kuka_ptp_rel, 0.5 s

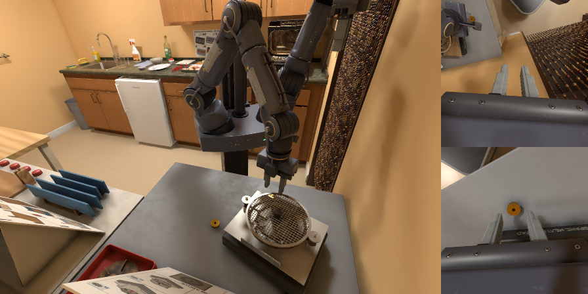R joints -46 54 -34 97 13 42 65, 459 -39 59, 0 0 -100, 80 61 0, 38. L joints -25 6 6 78 -19 105 66, 362 160 442, 0 0 -100, -61 79 0, 20. Torso joints 570. Base. Camera 884 -286 539, -82 15 -56, 22 97 -6

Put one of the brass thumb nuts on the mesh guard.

R: PTP_REL {A1 2.82, A2 4.22, A3 2.17, A4 0.25, A5 1.19, A6 -5.03, A7 -1.25}
